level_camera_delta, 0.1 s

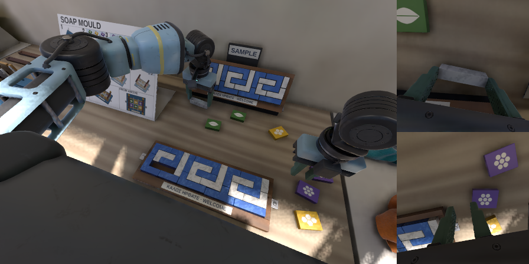R 270 398 166, 0 100 0, 94 0 -35, 25. L 4 435 490, 1 100 1, -88 0 48, 78. Base. Head 21 53. Camera 1331, 0 80 60, 100 0 0

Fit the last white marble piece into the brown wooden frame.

R500500500 L498476495500500500490 B500500500
